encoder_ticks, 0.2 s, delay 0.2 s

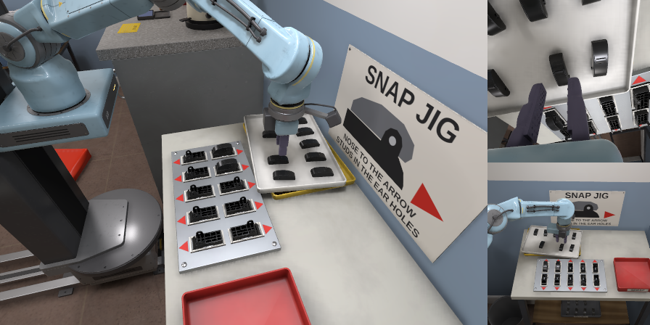R joints 18 68 -44 59 20 80 110, 609 -391 71, 0 0 -100, -19 -98 0, 27. Torso joints 518. Camera 431 -810 442, 16 72 -68, 97 -23 -2
2251,2818,1550,2716,2281,2964,3305,27,518

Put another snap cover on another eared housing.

2252,2839,1558,2720,2302,2934,3310,27,518
